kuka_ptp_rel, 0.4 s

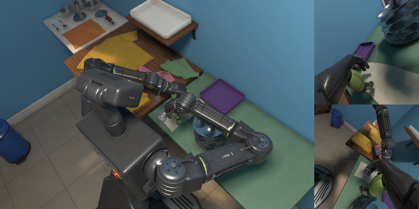R joints 73 23 -79 127 68 -70 22, 294 58 181, -1 -4 -100, 16 99 -4, 41, tips 15 19 124, 24 75 125, 6 74 126, -10 40 66, -21 39 60. L joints 65 62 -93 112 50 -26 24, 460 174 55, 14 -13 -98, -71 68 -19, 41, tips 15 -19 124, 24 -75 125, 6 -75 125, -10 -40 66, -22 -39 60. Torso joints 442. Base. Camera -121 -529 1182, 33 55 -77, 72 -67 -18

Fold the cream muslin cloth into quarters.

R: PTP_REL {A1 -0.50, A2 17.99, A3 6.25, A4 10.04, A5 9.72, A6 2.32, A7 -8.33}
R: GRIP(40.5)
L: PTP_REL {A1 -7.73, A2 -2.45, A3 8.25, A4 6.32, A5 -16.31, A6 -18.44, A7 24.61}
L: GRIP(40.7)
